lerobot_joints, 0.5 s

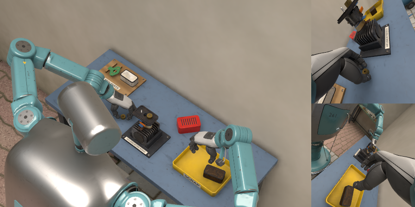R joints 117 66 -90 110 127 -74 -47, 438 -227 183, 0 0 -100, -1 100 0, 53, tips 15 13 125, 21 81 125, 4 80 126. L joints 118 60 -123 125 70 -34 23, 465 181 18, 0 0 -100, -64 77 0, 26, tips 15 -25 125, 21 -66 125, 4 -67 126. Torso joints 208. Base. Camera -411 -739 1680, 47 41 -78, 66 -75 1
{"right_j1.pos": 117.5, "right_j2.pos": 66.3, "right_j3.pos": -90.5, "right_j4.pos": 110.3, "right_j5.pos": 127.0, "right_j6.pos": -73.9, "right_j7.pos": -46.9, "right_grip.pos": 55, "right_thumb_x.pos": 14.9, "right_thumb_y.pos": 12.6, "right_thumb_z.pos": 124.5, "right_index_x.pos": 20.7, "right_index_y.pos": 80.6, "right_index_z.pos": 125.5, "right_middle_x.pos": 3.7, "right_middle_y.pos": 80.5, "right_middle_z.pos": 125.6, "left_j1.pos": 117.7, "left_j2.pos": 60.1, "left_j3.pos": -123.4, "left_j4.pos": 124.8, "left_j5.pos": 69.7, "left_j6.pos": -33.7, "left_j7.pos": 23.1, "left_grip.pos": 27, "left_thumb_x.pos": 14.8, "left_thumb_y.pos": -25.4, "left_thumb_z.pos": 124.5, "left_index_x.pos": 21.5, "left_index_y.pos": -66.4, "left_index_z.pos": 125.4, "left_middle_x.pos": 3.5, "left_middle_y.pos": -67.1, "left_middle_z.pos": 125.6, "t1.pos": 208.1, "forward.pos": 0.0, "left.pos": 0.0, "turn_left.pos": 0.0}

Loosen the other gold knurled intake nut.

{"right_j1.pos": 117.5, "right_j2.pos": 66.4, "right_j3.pos": -90.5, "right_j4.pos": 110.3, "right_j5.pos": 127.0, "right_j6.pos": -73.9, "right_j7.pos": -47.0, "right_grip.pos": 55, "right_thumb_x.pos": 15.0, "right_thumb_y.pos": 12.4, "right_thumb_z.pos": 124.5, "right_index_x.pos": 20.6, "right_index_y.pos": 80.8, "right_index_z.pos": 125.5, "right_middle_x.pos": 3.7, "right_middle_y.pos": 80.6, "right_middle_z.pos": 125.6, "left_j1.pos": 126.2, "left_j2.pos": 61.7, "left_j3.pos": -118.5, "left_j4.pos": 126.9, "left_j5.pos": 83.4, "left_j6.pos": -41.6, "left_j7.pos": 17.7, "left_grip.pos": 27, "left_thumb_x.pos": 14.8, "left_thumb_y.pos": -26.6, "left_thumb_z.pos": 124.5, "left_index_x.pos": 21.5, "left_index_y.pos": -67.2, "left_index_z.pos": 125.3, "left_middle_x.pos": 4.7, "left_middle_y.pos": -67.4, "left_middle_z.pos": 125.6, "t1.pos": 208.1, "forward.pos": 0.0, "left.pos": 0.2, "turn_left.pos": 0.0}
